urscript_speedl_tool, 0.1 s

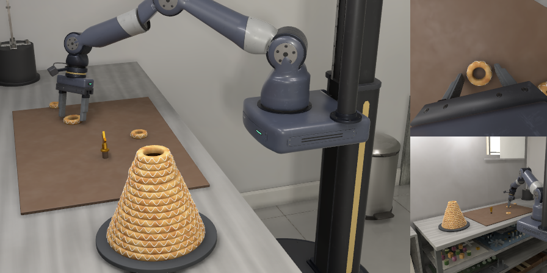R -419 694 1804, -12 97 -23, -89 0 46, 72. Base. Camera 725, 0 39 92, 100 0 0

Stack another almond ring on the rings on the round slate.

speedl(in_tool([-0.006, 0.000, 0.027, 0.00, 0.00, 0.00]), a=5)
rq_move(87)
set_base([0.000, 0.000, 0.00])
